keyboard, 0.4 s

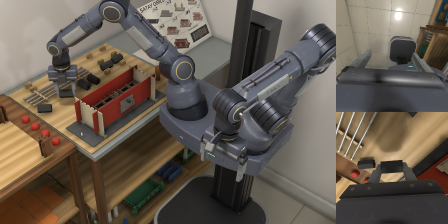R -401 1083 1403, 0 100 0, 100 0 9, 54. L 167 902 833, 0 100 0, -77 0 64, 110. Base. Camera 1178, 1 64 76, 100 -2 0

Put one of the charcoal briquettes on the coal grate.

R> d49 r69 s23 e14 x10
